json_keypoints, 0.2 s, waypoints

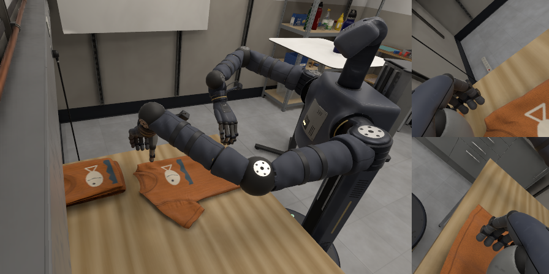R 411 -38 92, -2 5 -100, -46 89 5, 55, tips 15 12 124, 21 82 125, 4 82 125, -13 82 122, -27 84 110. L 686 103 94, -1 3 -100, -46 89 3, 55, tips 15 -12 124, 21 -81 125, 4 -82 126, -12 -81 122, -27 -84 109. Base. Camera 545 794 637, -5 -83 -55, -99 0 11
{"right": {"points": [413.2, -43.6, 211.5, 427.9, -70.7, 89.6, 393.7, -4.6, 93.6], "thumb": [14.9, 12.3, 124.3], "index": [20.7, 81.8, 125.3], "middle": [4.0, 81.9, 124.9], "ring": [-12.8, 81.7, 121.9], "little": [-27.3, 84.0, 109.6]}, "left": {"points": [687.5, 100.3, 214.0, 669.0, 136.7, 95.1, 703.3, 70.2, 93.0], "thumb": [15.0, -11.7, 124.2], "index": [20.7, -81.2, 125.3], "middle": [3.9, -82.0, 125.5], "ring": [-12.2, -81.5, 121.9], "little": [-27.2, -83.9, 109.2]}, "base": [0.0, 0.0, 0.000]}

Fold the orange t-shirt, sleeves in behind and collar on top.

{"right": {"points": [399.8, -17.4, 221.4, 415.1, -46.0, 99.9, 380.8, 20.5, 103.0], "thumb": [14.8, 12.4, 124.3], "index": [21.2, 81.9, 124.9], "middle": [3.9, 81.5, 125.8], "ring": [-12.8, 81.8, 121.8], "little": [-27.2, 84.0, 109.6]}, "left": {"points": [675.0, 126.2, 223.8, 657.0, 161.4, 104.5, 691.5, 94.6, 103.2], "thumb": [14.5, -11.0, 124.0], "index": [20.7, -81.8, 125.2], "middle": [4.1, -82.1, 125.3], "ring": [-12.1, -81.6, 121.9], "little": [-27.1, -84.1, 109.2]}, "base": [0.0, 0.0, 0.001]}
